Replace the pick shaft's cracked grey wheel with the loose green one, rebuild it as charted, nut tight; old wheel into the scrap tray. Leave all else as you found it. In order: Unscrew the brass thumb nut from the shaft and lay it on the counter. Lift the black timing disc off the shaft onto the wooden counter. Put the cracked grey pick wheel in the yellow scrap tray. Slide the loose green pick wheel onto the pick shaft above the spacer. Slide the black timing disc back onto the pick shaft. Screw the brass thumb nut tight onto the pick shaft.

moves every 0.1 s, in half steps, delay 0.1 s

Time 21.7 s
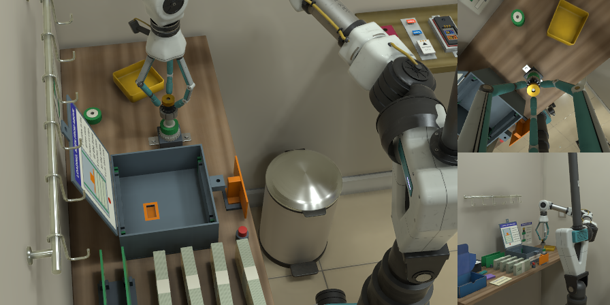C550 R475785526500600500589500546036t500475700i521512699m478512700e542735580

R500500497500636500500
R503498497500636500500
R503496497500638500500e506494503
R503498497500638500500
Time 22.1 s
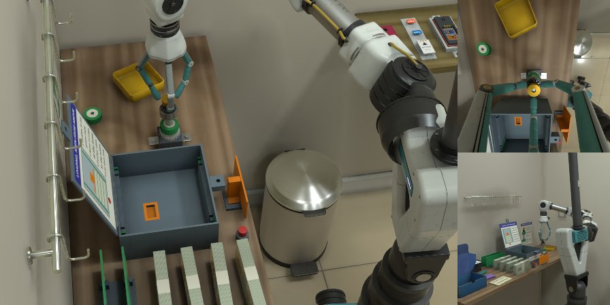C550 R475785526500600500594500467036t500475700i521512699m478512700e542735580

R501498499501638501500
R503498497501638501500
R501498499500636500500
R503496497500636500500e503494503
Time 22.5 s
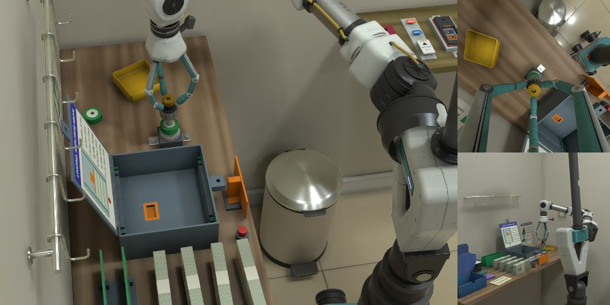C550 R475785526500600500531501405036t500475700i521512699m478512700e543734580

R503498497500636500500
R501498499500634500500t500503500i498499501m503498500
R501496499499608501500t500505500i496498501m505497500
R501498499499578501500t500505500i496498500m505497500
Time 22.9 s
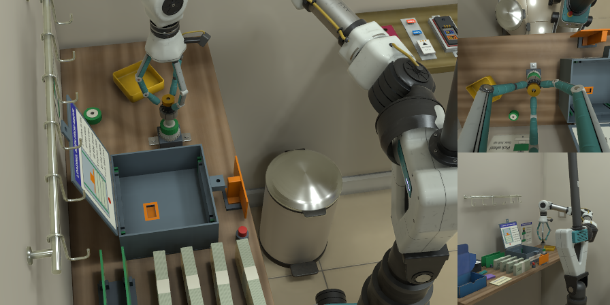C550 R475785526500600500454500411033t500477700i520511700m480511700e543733580

R503498497500542500500t500504499i495498498m505498498
Rt500509497i487493496m512493496
R503498497t500516494i479489492m520488492
Rt500519493i476487490m523486490
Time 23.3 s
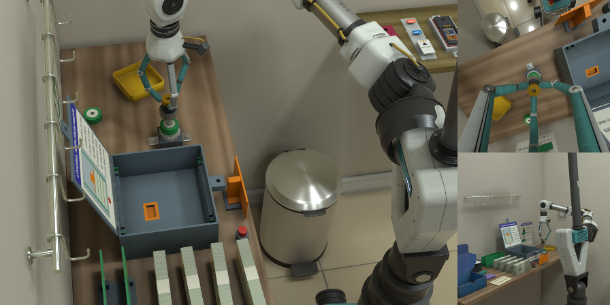C550 R475785526500600500433500426024t500481699i517509699m484509699e543733580

Ri476487490m523486490
R503496497501496501500t500519494i474485489m526484489
R503496497501470501500t500521493i472484488m527483488
R503496497500438500500i472484487m528483487
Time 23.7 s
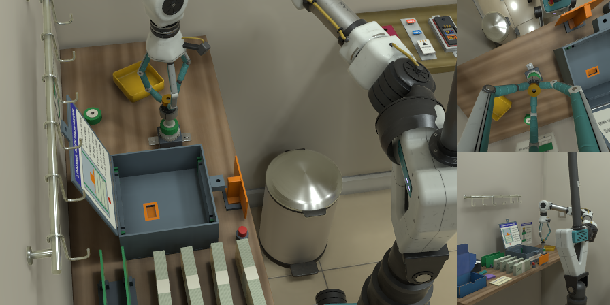C550 R475786526500600500434500425023t500483698i516509699m485509699e543733580

R501496499500408500500t500521492e503502503
R501496499500396500500
R501496499500402500500
R501496499500418500500i473482488m529485487
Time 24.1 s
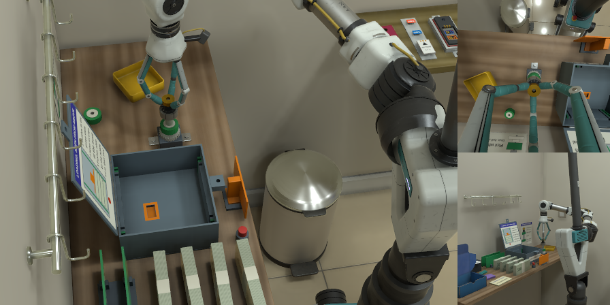C550 R475785526500600500472500404023t500483698i515510699m484508699e543733580

R501496499500448500500
R503496497501474501500
R503496497
hold
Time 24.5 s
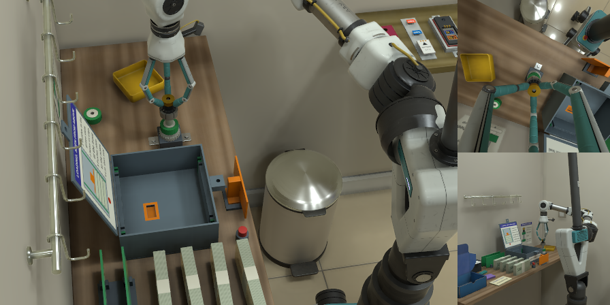C550 R475786526500600500509500400023t500483698i515510699m484509699e543734580

hold
R503496497500474500500t500517495i478484490m525487490
R503496497500444500500t500515496i481485492m522489492
R503496497500408500500t500513496i483487493m520490493
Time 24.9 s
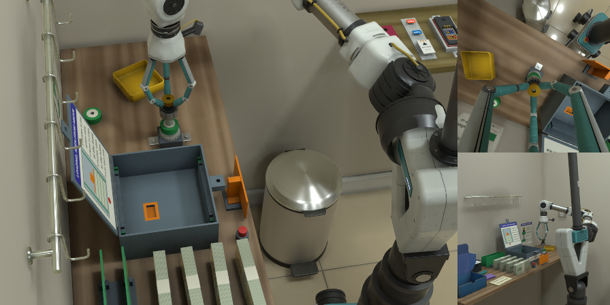C550 R475785526500600500517500401023t500482698i516509699m484509699e543734580

R501496499501384499500t500512496i484488493m518491493e501502501
R501496499501370499500i485489494m517492494
R503496497501366499500t500511497i486490495m516492494
R503496497500364500500
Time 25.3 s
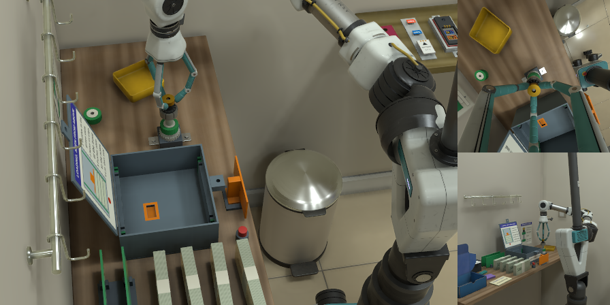C550 R475785526500600500574500433023t500482699i516509699m484509699e542734580

R503496497500364500500t500510497i487490495m515493495
R504496499500364500500e504506504
R504496499500364500500i487491495
R503496500500364500500m514493495
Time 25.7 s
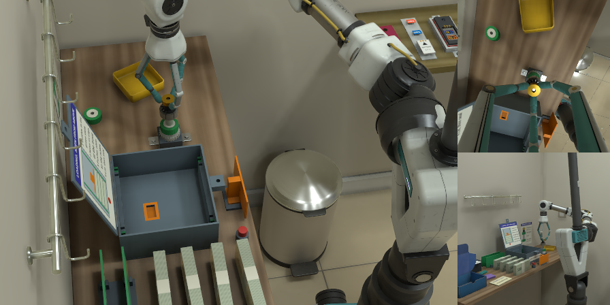C550 R475785526500600500600500507024t500482699i516509699m484509699e542736580

R501496499500364500500t500510497i488491495
R501496499500364500500e503504503
R503496497500364500500t500508498i490493496m512495496
R501496499500364500500t500506498i492494497m510496497
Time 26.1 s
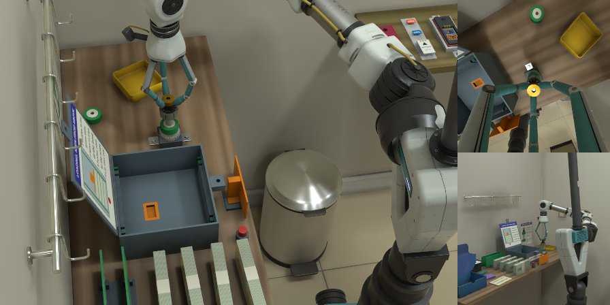C550 R475785526500600500564500577024t500482699i516509699m484509699e542736579

R501496499500364500500
R501496499500364500500e503504503
R503496497500364500500
R503496497500364500500
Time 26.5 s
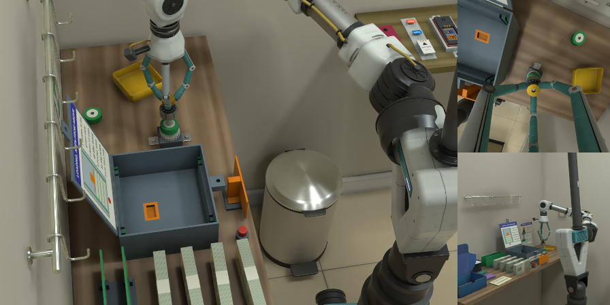C550 R475785526500600500499500600024t500481699i516509699m484509699e542737579

R503496497500364500500
R503496497500364500500
R503496497500364500500e503506503
R501496499500364500500
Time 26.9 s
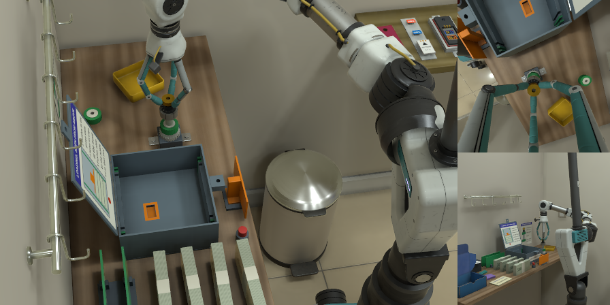C550 R475785526500600500421500561024t500481699i517509699m484509699e541738580

R501496499500368500500t500505499i494495498m507496498
R501496499500392500500t500502499i498498499m502499499
R503496497500422500500t500499500i501500500m499500500
R503496497500458500500t500499500i501501500m499501500
